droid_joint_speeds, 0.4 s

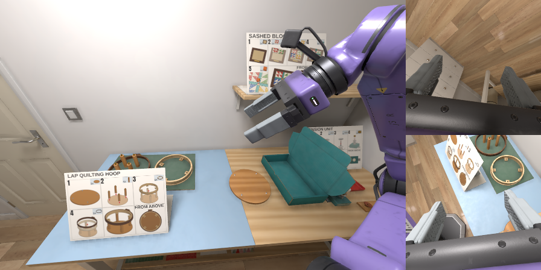R joints 139 79 104 115 -13 -113 -143, 346 -244 1421, 47 53 -71, 80 -59 9, 94. L joints 68 145 115 101 -54 -101 103, 123 733 1190, 3 34 -94, -94 -32 -15, 94. Torso joints 825. Base. Head -23 33. Camera 136 -34 1562, 77 -33 -54, -39 -92 0

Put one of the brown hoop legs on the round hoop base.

[-0.03, -0.01, -0.02, -0.03, -0.03, 0.02, -0.04, 0.00, -0.04, -0.05, 0.01, -0.01, -0.01, 0.01, 0.04, 0.00, 0.000, 0.024, 0.000, -0.110, 0.00, 0.00]
